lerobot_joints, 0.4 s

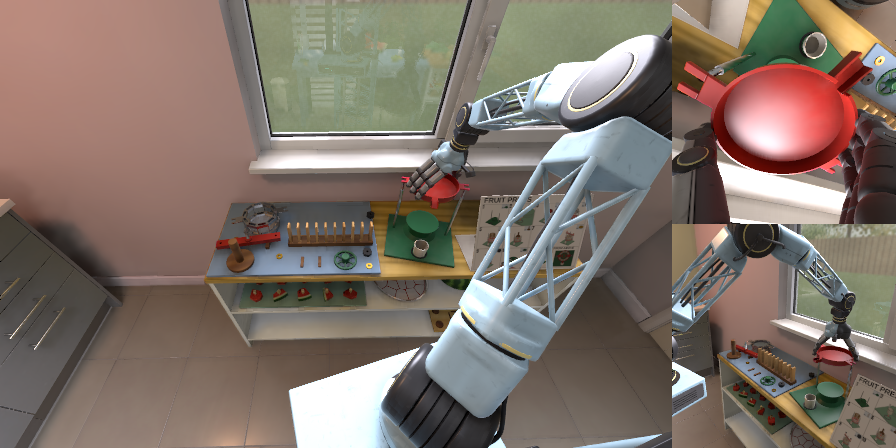R joints 61 39 36 92 -17 47 -120, 696 -405 284, 21 5 -98, -15 99 2, 152, tips 0 -98 172, 30 94 176, 0 98 174, -30 92 177. Torso joints 506. Camera 18 180 918, 66 -19 -72, -28 -96 0
{"j1.pos": 60.5, "j2.pos": 39.1, "j3.pos": 35.8, "j4.pos": 92.2, "j5.pos": -17.2, "j6.pos": 46.8, "j7.pos": -120.5, "grip.pos": 100, "thumb_x.pos": 0.0, "thumb_y.pos": -98.4, "thumb_z.pos": 172.3, "index_x.pos": 30.3, "index_y.pos": 94.0, "index_z.pos": 175.7, "middle_x.pos": 0.0, "middle_y.pos": 97.9, "middle_z.pos": 173.9, "ring_x.pos": -30.3, "ring_y.pos": 92.2, "ring_z.pos": 176.8, "t1.pos": 506.5}

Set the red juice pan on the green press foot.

{"j1.pos": 60.5, "j2.pos": 39.0, "j3.pos": 35.8, "j4.pos": 92.4, "j5.pos": -17.3, "j6.pos": 46.7, "j7.pos": -120.4, "grip.pos": 100, "thumb_x.pos": 0.0, "thumb_y.pos": -68.4, "thumb_z.pos": 182.5, "index_x.pos": 30.3, "index_y.pos": 80.0, "index_z.pos": 181.2, "middle_x.pos": 0.0, "middle_y.pos": 75.2, "middle_z.pos": 181.8, "ring_x.pos": -30.3, "ring_y.pos": 77.2, "ring_z.pos": 181.9, "t1.pos": 506.6}
